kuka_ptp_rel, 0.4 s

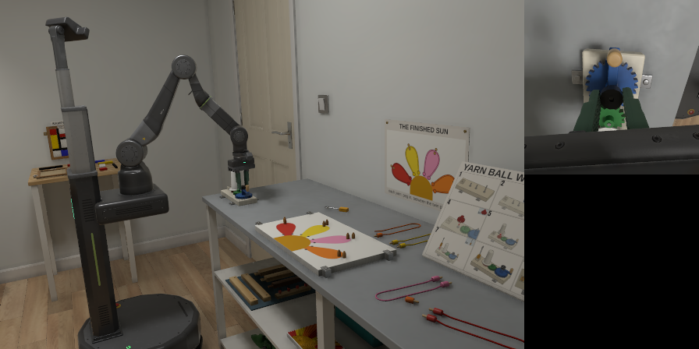R joints 20 44 93 0 43 -118, 481 -225 77, 1 0 -100, -99 -14 -1, 26. Torso joints 472. Base. Camera -229 -1999 551, 40 89 -22, 90 -42 -6

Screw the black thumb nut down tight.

PTP_REL {A1 -0.03, A2 0.04, A3 -0.03, A4 -0.14, A5 0.09, A6 47.44}
GRIP(18.4)
